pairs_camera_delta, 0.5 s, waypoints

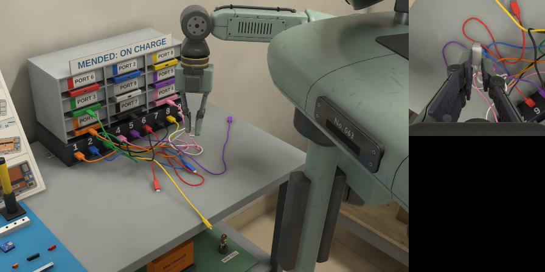R -26 -26 1207, -3 91 41, -100 -6 7, 12. Base. Camera 737, 2 -85 -52

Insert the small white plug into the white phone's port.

position x=-35 y=-43 z=-12 rotation rx=-0.4 ry=+45.0 rz=+28.5 grip=-12 | base forward=+0 left=+0 turn_left=+0.0
